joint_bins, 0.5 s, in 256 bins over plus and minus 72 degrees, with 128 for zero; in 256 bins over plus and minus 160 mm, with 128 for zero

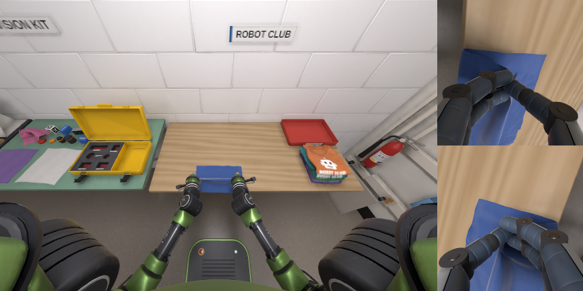R joints -30 -22 117 -45 -37 -157, 465 -129 78, 53 -25 -81, -82 -38 -42, 0, tips 0 -7 145, 12 -2 146, -12 2 147. L joints -28 -24 119 -54 -40 -118, 460 126 79, 53 1 -85, 84 14 52, 0, tips 0 4 144, 12 -5 146, -12 -8 146. Torso joints 657. Base. Head 0 52. Camera 106 0 856, 62 0 -79, 0 -100 0

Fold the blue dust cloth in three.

130 131 119 124 134 132 0 128 128 128 128 128 128 128 128 128 131 132 118 124 134 133 0 128 128 128 128 128 128 128 128 128 128 128 128 128 128 128
